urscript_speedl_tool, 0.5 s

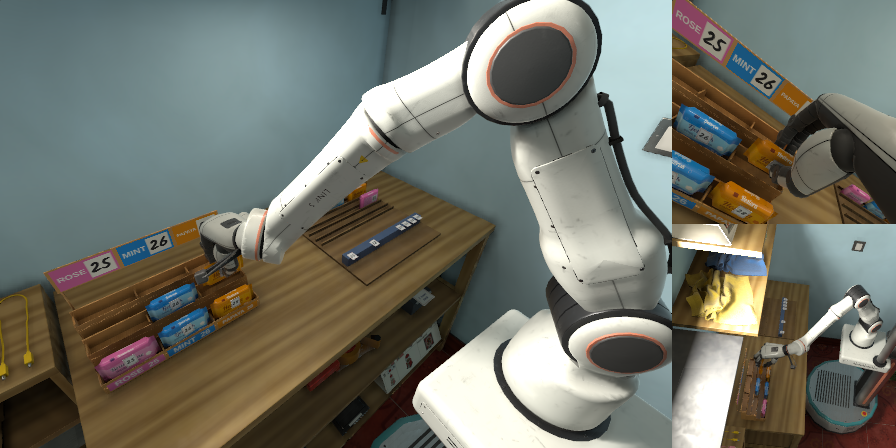R -258 533 555, -20 95 24, -64 -31 70, 19, tips 21 46 176, 33 86 178, 9 87 178, -14 61 80, -31 59 73. Base. Camera 1493, 2 59 81, 100 -4 0

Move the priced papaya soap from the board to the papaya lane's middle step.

speedl(in_tool([0.015, 0.001, 0.000, 0.00, 0.00, 0.00]), a=5)
rq_move(248)
set_thumb([0.000, 0.000, 0.000])
set_index([0.000, 0.000, 0.000])
set_middle([0.000, 0.000, 0.000])
set_ring([0.000, 0.000, 0.000])
set_little([0.000, 0.000, 0.000])
set_base([0.000, 0.000, 0.000])
